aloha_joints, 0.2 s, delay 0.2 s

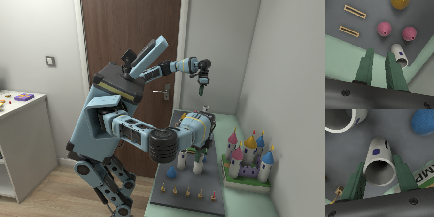R joints 122 51 -98 107 94 -87 97, 486 -257 964, 0 0 -100, 67 75 0, 42. L joints 134 39 -94 75 -77 102 -142, 576 285 1113, 0 0 -100, -2 100 0, 19. Torso joints 426. Base. Camera 258 -1063 1570, 4 92 -40, 100 -2 5
[2.344, 0.689, -1.644, 1.316, -1.351, 1.776, -2.484, 0.18, 2.136, 0.893, -1.712, 1.871, 1.645, -1.514, 1.697, 0.38, 0.426, 0.000, 0.000, 0.000]

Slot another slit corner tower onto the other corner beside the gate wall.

[2.334, 0.690, -1.648, 1.317, -1.353, 1.770, -2.485, 0.18, 2.180, 0.875, -1.712, 1.885, 1.681, -1.534, 1.744, 0.35, 0.429, 0.000, 0.000, 0.000]
